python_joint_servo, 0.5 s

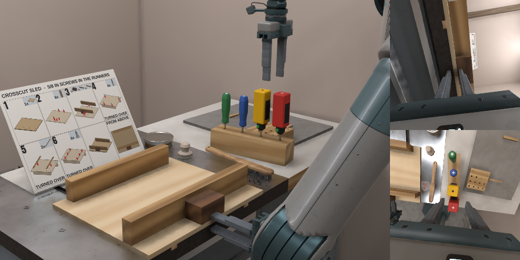R joints 63 95 -68 128 -90 85 63, 363 -511 278, -2 1 -100, -50 -87 0, 66. L joints 34 20 -117 89 -74 -76 32, 462 -37 4, 87 -50 0, 0 0 100, 24. Torso joints 909. Base. Camera 310 1064 624, 18 -93 -32, -98 -19 1
right.servo_j([1.101, 1.663, -1.188, 2.237, -1.577, 1.486, 1.108])
right.gripper.move(0.066)
left.servo_j([0.591, 0.356, -2.043, 1.560, -1.285, -1.325, 0.566])
left.gripper.move(0.024)
torso.move(0.909)
base.move(0.000, 0.000, 0.000)

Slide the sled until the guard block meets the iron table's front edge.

right.servo_j([1.100, 1.658, -1.188, 2.228, -1.577, 1.486, 1.103])
left.servo_j([0.602, 0.344, -2.030, 1.546, -1.266, -1.305, 0.568])
